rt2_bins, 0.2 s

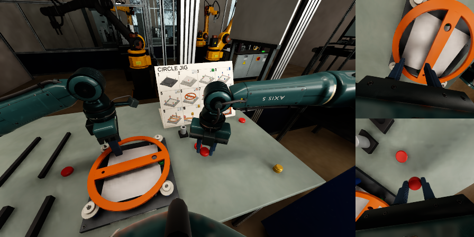R 376 -94 920, 1 0 -100, -26 -97 0, 32. L 370 199 953, 0 0 -100, -91 -42 0, 51. Base. Head 0 38. Camera 116 0 1264, 79 0 -61, 0 -100 0

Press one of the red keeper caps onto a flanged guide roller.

0 104 154 133 128 128 128 254 128 128 128 128 128 128 137 128 128 128 128 128
